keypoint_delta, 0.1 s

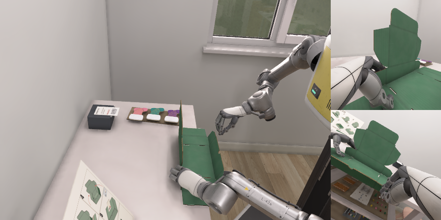R 312 739 1012, -29 95 -13, -96 -29 2, 0, tips 18 47 133, 26 56 136, 6 52 134, -11 55 132. L 130 770 750, 2 69 72, 90 31 -31, 61, tips 13 -14 130, 25 -91 135, 6 -92 135, -11 -92 131. Base. Camera 1598, 3 53 85, 100 -6 0

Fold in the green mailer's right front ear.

R506520504478493501479490501t500499500i500499500m500502501r500500500 L502514500505505497489494505t498512501i501503500m501500500r500500500 B500500500
